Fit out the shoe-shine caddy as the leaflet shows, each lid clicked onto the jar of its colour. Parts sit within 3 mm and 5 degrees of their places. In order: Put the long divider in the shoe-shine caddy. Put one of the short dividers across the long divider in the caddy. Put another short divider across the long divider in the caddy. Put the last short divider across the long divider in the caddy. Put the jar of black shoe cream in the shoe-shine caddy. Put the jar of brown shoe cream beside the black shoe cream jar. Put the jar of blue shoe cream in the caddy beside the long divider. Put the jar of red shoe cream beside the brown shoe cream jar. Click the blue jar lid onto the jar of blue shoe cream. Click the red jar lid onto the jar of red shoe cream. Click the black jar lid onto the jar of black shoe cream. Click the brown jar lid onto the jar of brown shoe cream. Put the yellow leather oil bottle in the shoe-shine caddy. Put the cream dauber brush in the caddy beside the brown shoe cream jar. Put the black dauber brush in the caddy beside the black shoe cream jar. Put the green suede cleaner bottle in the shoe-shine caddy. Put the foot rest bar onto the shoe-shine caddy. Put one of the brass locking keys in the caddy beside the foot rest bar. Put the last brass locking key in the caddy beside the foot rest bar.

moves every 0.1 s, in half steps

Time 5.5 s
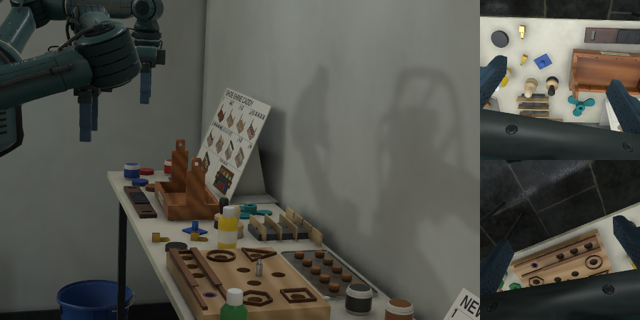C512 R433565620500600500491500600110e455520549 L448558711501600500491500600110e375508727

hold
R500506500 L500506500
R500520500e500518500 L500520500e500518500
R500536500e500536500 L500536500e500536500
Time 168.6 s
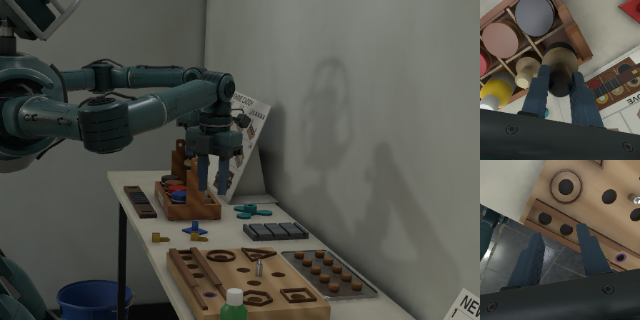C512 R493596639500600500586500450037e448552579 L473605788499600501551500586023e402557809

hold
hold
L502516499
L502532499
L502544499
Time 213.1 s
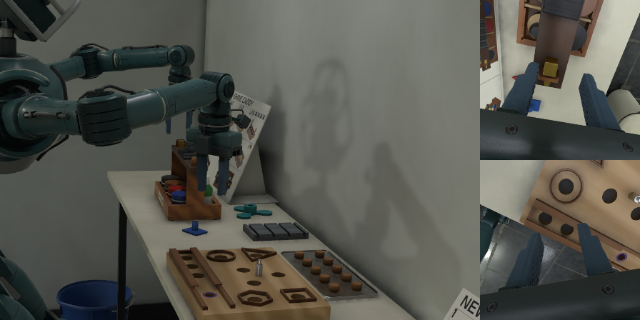C512 R493596639500600500586500449039e448549579 L462591789500600499403500477046e392547814

L438426481
L438438481
L448454483
L466474489
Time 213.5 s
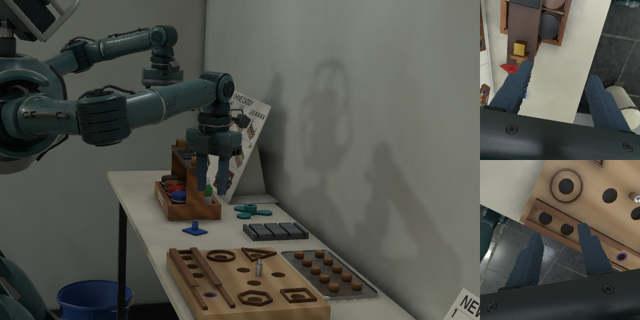C512 R493596639500600500586500449039e448549579 L449577785501600499403500477060e384543816

L485490494
hold
L500500500
hold
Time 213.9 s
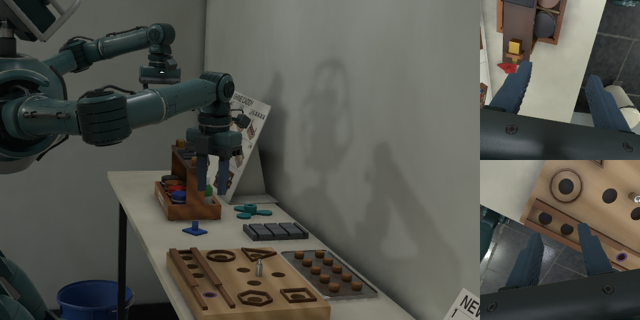C512 R493596639500600500586500449039e448549579 L448577785500600499403500477060e383543817

hold
hold
hold
hold
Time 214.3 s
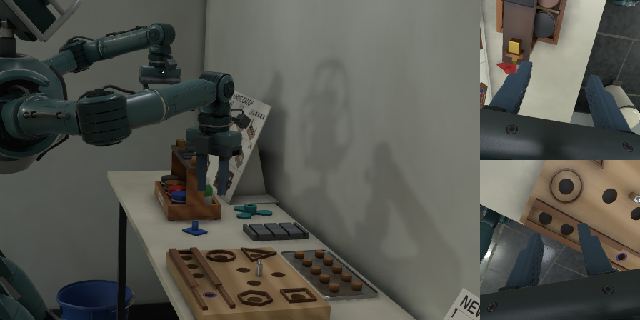C512 R493596639500600500586500449039e448549579 L448577785500600499403500477060e383543817

hold
hold
hold
hold
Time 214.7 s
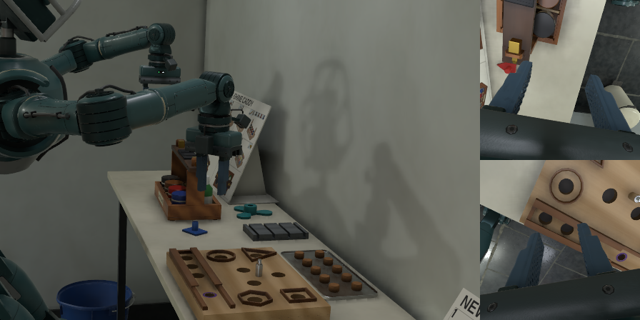C512 R493596639500600500586500449039e448549579 L448577785500600499403500477060e383543817

done
